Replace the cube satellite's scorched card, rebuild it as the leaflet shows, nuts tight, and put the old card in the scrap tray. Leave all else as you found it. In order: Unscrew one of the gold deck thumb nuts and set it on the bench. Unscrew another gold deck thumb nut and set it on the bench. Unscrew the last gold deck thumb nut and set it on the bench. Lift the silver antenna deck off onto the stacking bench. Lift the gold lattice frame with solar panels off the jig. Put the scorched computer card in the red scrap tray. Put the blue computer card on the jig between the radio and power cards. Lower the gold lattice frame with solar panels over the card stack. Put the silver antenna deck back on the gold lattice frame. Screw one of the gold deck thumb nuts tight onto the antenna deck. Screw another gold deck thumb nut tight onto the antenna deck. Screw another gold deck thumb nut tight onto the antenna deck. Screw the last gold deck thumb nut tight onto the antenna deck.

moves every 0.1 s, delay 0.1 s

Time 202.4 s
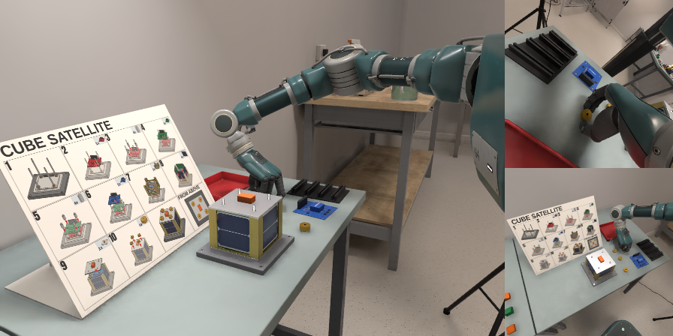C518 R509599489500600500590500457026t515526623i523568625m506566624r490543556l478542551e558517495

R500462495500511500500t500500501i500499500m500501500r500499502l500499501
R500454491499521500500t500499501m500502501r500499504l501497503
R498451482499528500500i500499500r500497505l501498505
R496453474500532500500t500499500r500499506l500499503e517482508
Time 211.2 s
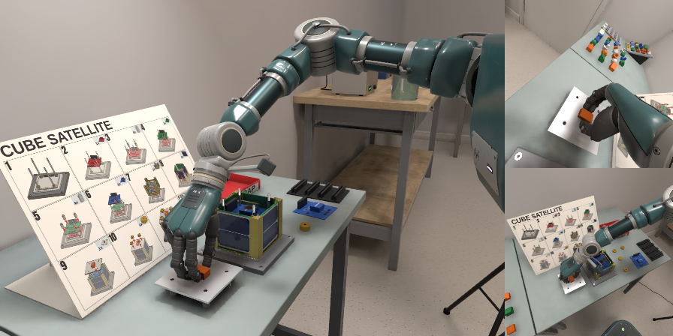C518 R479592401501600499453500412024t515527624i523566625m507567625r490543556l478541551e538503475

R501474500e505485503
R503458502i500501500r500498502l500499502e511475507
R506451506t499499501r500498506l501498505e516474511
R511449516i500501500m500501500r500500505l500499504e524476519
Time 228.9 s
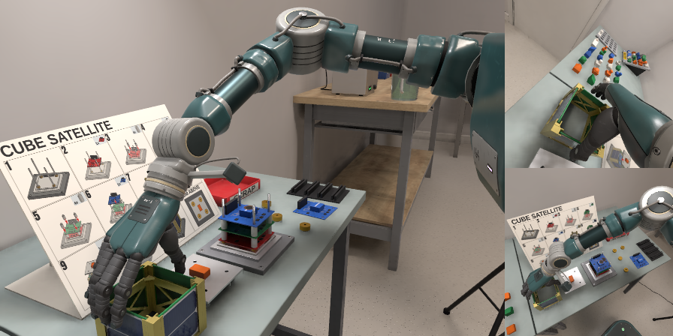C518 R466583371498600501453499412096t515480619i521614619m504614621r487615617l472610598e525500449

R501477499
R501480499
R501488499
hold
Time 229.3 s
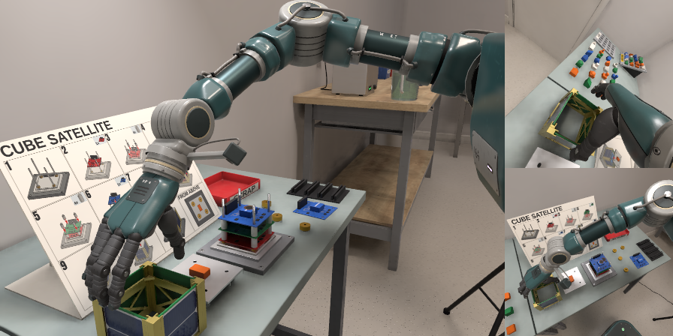C518 R466576371497600501453499412096t515480619i521614619m504614621r487615617l472610598e526496450

hold
hold
Rl499503498
Rt500502501i501498502m501499501r500492502l499500500
Rt500504503i502495504m501497503r500459500l501480509
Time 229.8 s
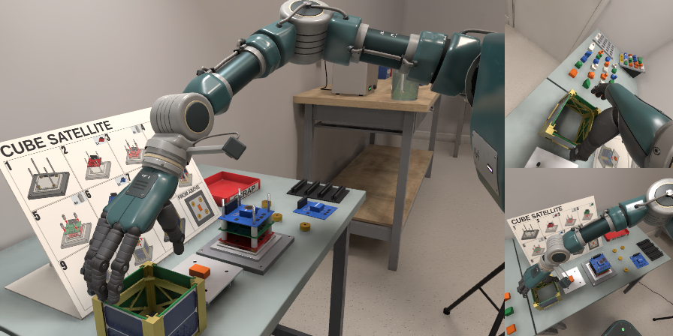C518 R466575371497600501453499412096t515480619i521614619m504614621r487614617l472611597e526496451

Rt500507504i502493504m502494504r502432475l505443503
Ri501494503m502494503r502443454l507433474
Rt500504502r503472457l505456455
Rl502486463
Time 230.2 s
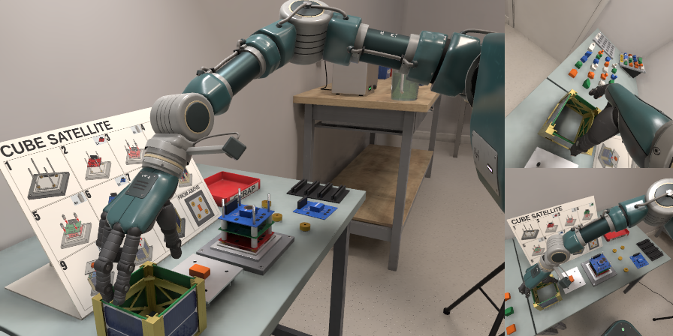C518 R466575371498600501453499412096t515486623i523607624m506608625r489543583l478543587e526496451

Rr501499493l501499487
Rr500500494l501500495
R504499505t500511501i501494501m500494500r500500495
R509497515t500516501i501489501m500488500
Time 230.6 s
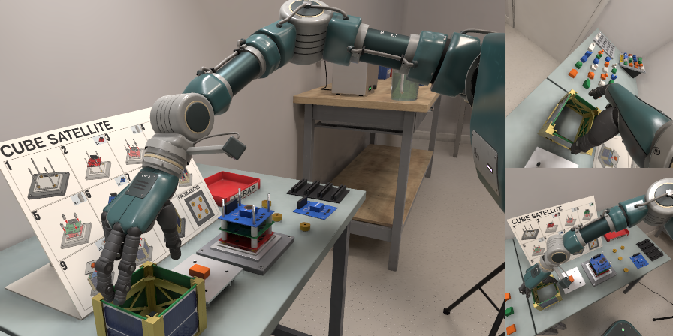C518 R466575371498600501453499412096t515488623i523606624m506607625r490540568l479539561e526496451

R515494528t500516501i500488501m500487501e512491526
R520491538t499514500i500488500m500487500e518489535
R524491545500500499500t499514500i500488500m500488500e523491541
R525491547t500513500i500489500m500488500e527495544
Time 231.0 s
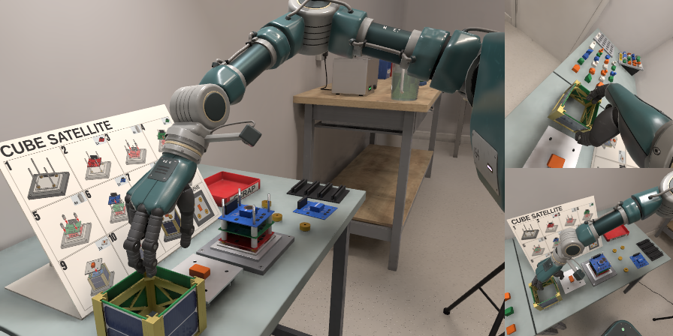C518 R472572383497600501453499412066t515509624i524589626m506590625r490540566l479539560e531492460

R525492547t500505500i500488500m500488500e530498544
R525491547500500499500t500503500i500495500m500494500e532500542
R525492547t500502500i500495500m500495500e535502541
R525492547500499499500t500503500e537505539
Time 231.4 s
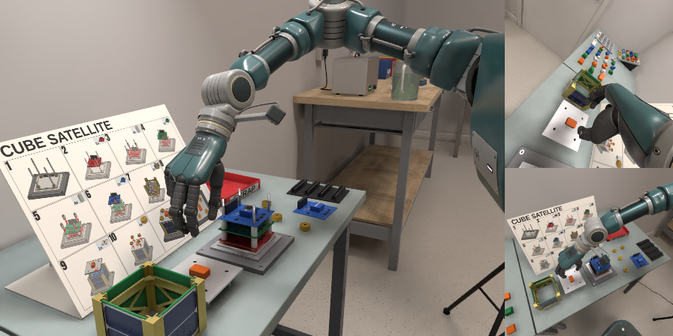C518 R482569403498600500453499412045t515517624i524578626m506578625r490540566l479539560e544490477

R525493546t502519496i499489498m500490497r500500497l500501498e539507537
R525493546t500502500i500498500m500498500r500500499l500501500e540510534
R524494545500500498500t500495501m500501501e540510530
R523497543r500500501l500500501e539511526
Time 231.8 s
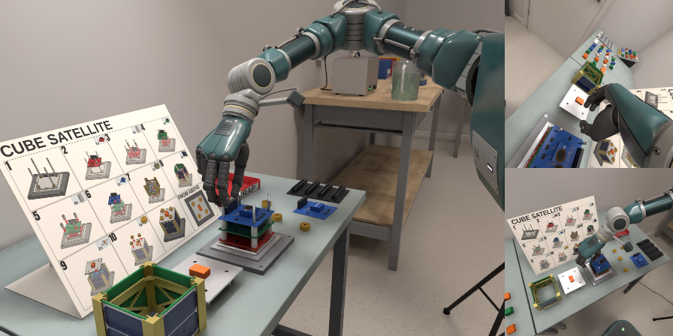C518 R492566422498600500453499412030t516526623i523572625m506572625r490540565l479539559e560492493

R519502535i500502500e531511519
R513510523t500499500
R507516511
R503519503
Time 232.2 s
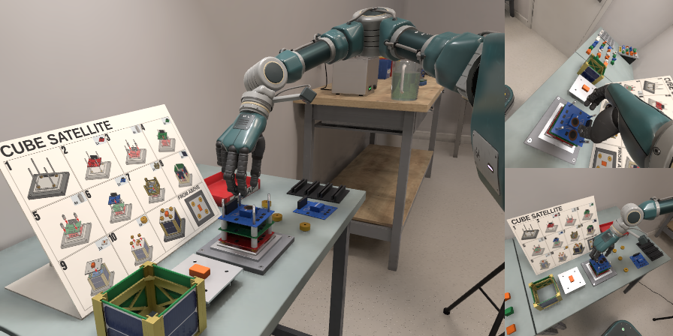C518 R499568435500600499453499412040t515519624i524574625m506574626r490540566l478539560e573496501

R501515500501500500500
R501508499
hold
hold
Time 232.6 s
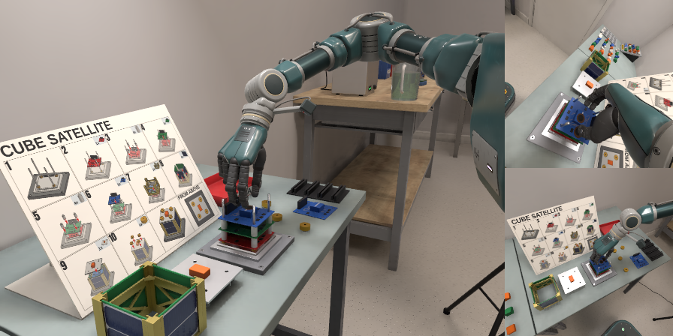C518 R499573435500600500453500412040t515519624i524574625m506574626r490540566l478539560e573498501

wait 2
R500506498
R500513498
R501517498
R501514498
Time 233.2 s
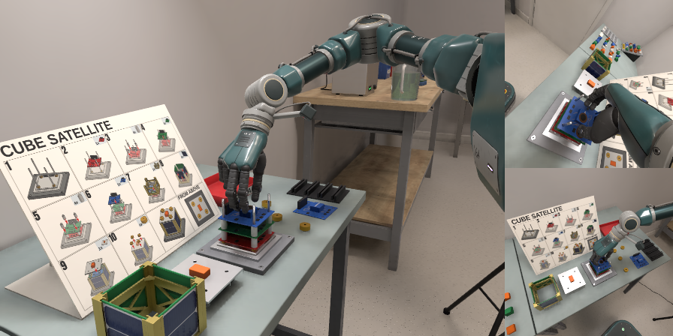C518 R499576435500600500453500412040t515519624i524574625m506574626r490540566l478539560e572500501

R501508498e497503499
Re498500499
hold
R501500499t500503500i500497500m500497500
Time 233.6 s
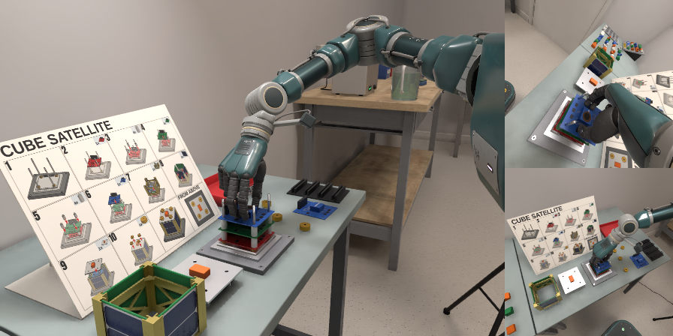C518 R499579435500600500453500412040t515519624i524574625m506574626r490540566l478539560e571501501

Rt500509500i500492500m500491500
Rt500512500i500488500m500487500
Rt500511500i500489500m500494500
Rt500503498i500500499m500498498
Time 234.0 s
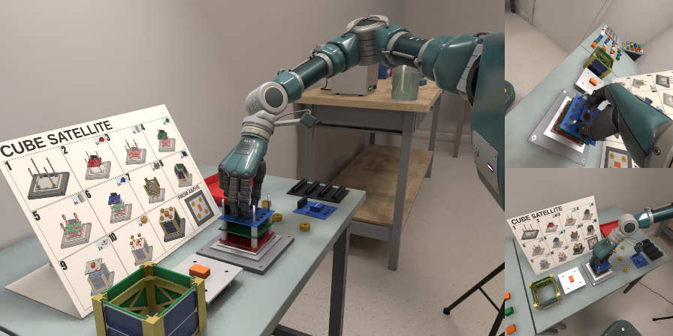C518 R499579435500600500453500412026t515525625i524567626m507567627r490540566l478539560e571501501

Rt501513496i499497498m499495497r500501498l501500498
Rt502521493i498493497m499491496r500500497
Rt502521493i499491497m499490495r500500497l501500497
Rt502522493i499489497m500488495r500500497
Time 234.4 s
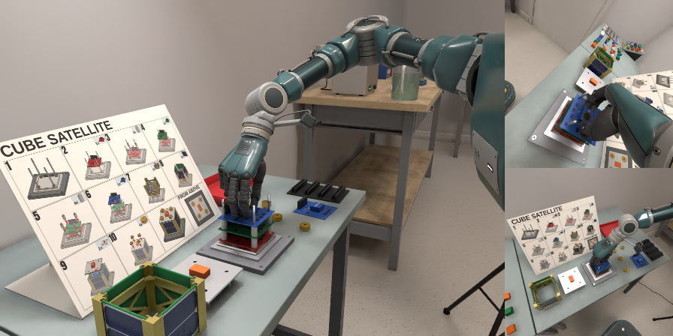C518 R499580435500600500453500412025t515527624i523567625m506567625r490540563l479539558e571501501

Rr500500497l501500498
Rm500488496r500500497l500500498
Rr500500497l500500498
hold
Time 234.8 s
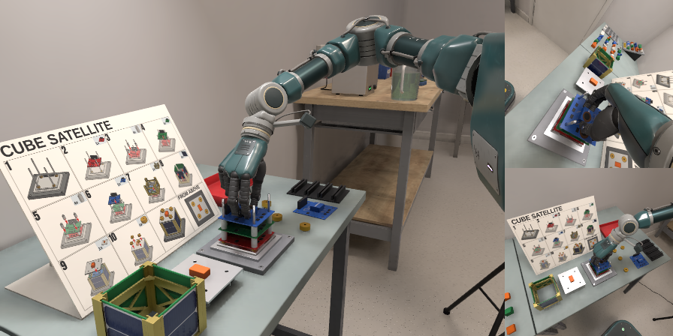C518 R499580435500600500453500412024t515527624i524567625m507567625r490540560l479540555e571501501

Rr500501498l500501498
R501494499
R501484499
R501475498r500501498l500501498
R501472498e506489500
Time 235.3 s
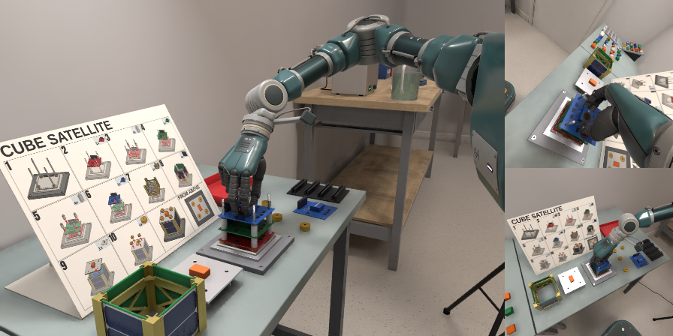C518 R499577435500600500453500412024t515527624i524567625m507567625r490541558l479541553e572500501

R501471498e506488500
R501471499r499502499e506489500
R499472505
R497475515500501500500
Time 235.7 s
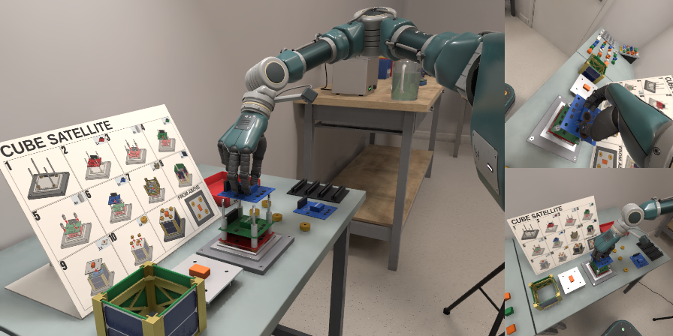C518 R500566435500600500453500412024t515527624i524567625m507567625r490542556l478541551e574495501

R494482529500502500500
R490491542500503500500
R488500551500504500500e512509506
R487505554500504500500e509510505
